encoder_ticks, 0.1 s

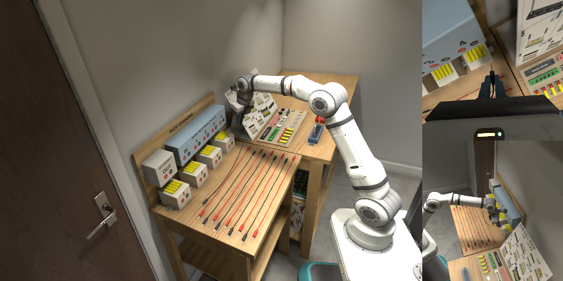R joints 42 29 70 1 65 3, 551 -442 176, 22 -18 -96, -71 -70 -3, 9. Torso joints 361. Base. Camera 454 681 821, 18 -81 -55, -98 -14 -12
2529,2378,2848,2059,2782,2080,9,361,0,0,2048

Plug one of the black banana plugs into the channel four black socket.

2534,2403,2784,2079,2828,1965,0,361,0,0,2048
